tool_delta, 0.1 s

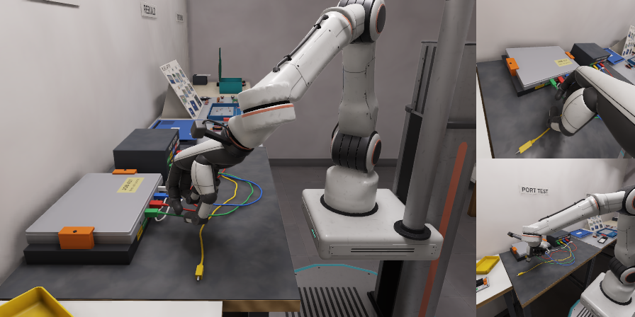R -110 357 606, -23 96 -17, -61 -1 79, 8, tips 24 46 155, 25 88 156, 9 62 105, -14 57 94, -30 56 85. Base. Camera 417, 0 35 94, 100 0 0

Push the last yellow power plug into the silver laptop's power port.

R501476502511503473501t500499499i500500500m500500500r500500500l500500500
